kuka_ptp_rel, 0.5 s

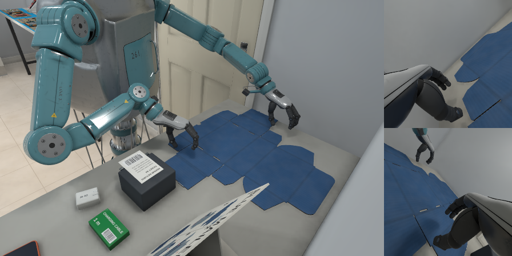R joints 12 44 -59 138 -24 -83 72, 355 -167 49, 29 -1 -96, 96 -5 29, 57, tips 15 11 124, 21 83 126, 4 82 125. L joints 68 19 -80 57 46 -25 27, 674 79 50, 26 -13 -96, -85 44 -29, 57, tips 15 -11 124, 21 -83 125, 4 -83 125. Torso joints 362. Base. Camera 550 -751 555, -23 78 -58, 95 30 3

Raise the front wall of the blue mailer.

R: PTP_REL {A1 -1.17, A2 0.11, A3 -0.38, A4 -3.95, A5 -1.58, A6 4.33, A7 1.90}
R: GRIP(56.9)
L: PTP_REL {A1 -1.26, A2 -2.05, A3 -0.85, A4 -5.09, A5 2.02, A6 3.65, A7 -2.76}
L: GRIP(57.4)
